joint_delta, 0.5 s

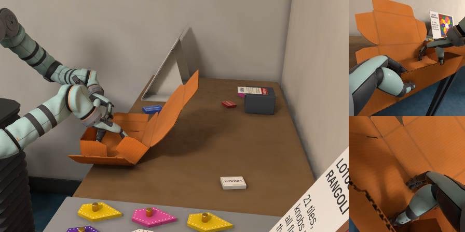R joints 47 21 -34 96 47 -94 60, 560 -52 14, 2 0 -100, 95 31 2, 76, tips 12 -5 104, 18 83 105, 4 84 105. L joints 23 44 -28 115 65 -43 63, 473 89 43, -3 -79 -61, -99 10 -7, 3, tips 13 -32 103, 16 -48 103, 3 -46 103. Torso joints 194. Base. Camera 877 -1057 556, -12 92 -38, 99 14 2

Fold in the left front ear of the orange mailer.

R500500499489509502493497t500501500i500500500m502497501 L503499499498501500499525t500515501i503484502m500486502 B500500500
